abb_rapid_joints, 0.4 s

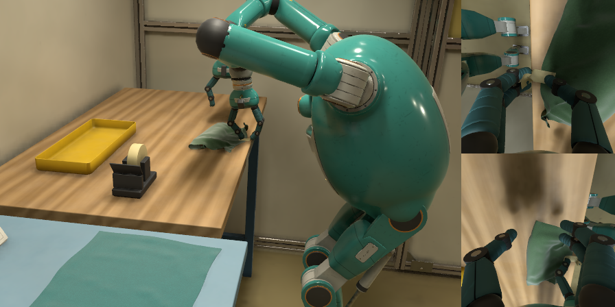R joints 138 67 -105 117 -69 71 72, 437 -134 936, 0 1 -100, -100 0 0, 67, tips 0 -43 145, 12 42 146, -12 42 146. L joints 129 43 -94 118 -71 69 95, 338 3 879, -14 0 -99, 99 -1 -14, 20, tips 0 18 145, 12 -18 147, -12 -18 146. Torso joints 400. Base. Camera 147 1428 1364, 16 -92 -36, -98 -18 3
T_ROB_R: MoveAbsJ [138.2,66.5,-104.7,117.4,-69.1,71.3,71.7], vmax, fine, tool0;
T_ROB_R: g_MoveTo 67.2;
T_ROB_R: Set_thumb [0.0,-42.6,145.4];
T_ROB_R: Set_index [11.5,41.8,146.3];
T_ROB_R: Set_middle [-11.5,41.5,146.3];
T_ROB_L: MoveAbsJ [128.7,43.0,-94.0,118.3,-70.7,69.2,95.5], vmax, fine, tool0;
T_ROB_L: g_MoveTo 19.7;
T_ROB_L: Set_thumb [0.0,18.5,144.8];
T_ROB_L: Set_index [11.5,-18.3,146.8];
T_ROB_L: Set_middle [-11.5,-18.3,146.5];
Set_torso [400.2];
Set_base [0.0,0.0,0.0];

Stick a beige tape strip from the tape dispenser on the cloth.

T_ROB_R: MoveAbsJ [138.2,66.5,-104.7,117.2,-69.0,71.4,71.6], vmax, fine, tool0;
T_ROB_R: g_MoveTo 67.8;
T_ROB_R: Set_thumb [0.0,-42.9,145.4];
T_ROB_R: Set_index [11.5,42.2,146.3];
T_ROB_R: Set_middle [-11.5,41.9,146.3];
T_ROB_L: MoveAbsJ [128.7,42.8,-94.0,119.2,-70.9,68.8,96.4], vmax, fine, tool0;
T_ROB_L: g_MoveTo 58.2;
T_ROB_L: Set_thumb [0.0,42.1,145.4];
T_ROB_L: Set_index [11.5,-35.3,145.8];
T_ROB_L: Set_middle [-11.5,-33.3,146.5];
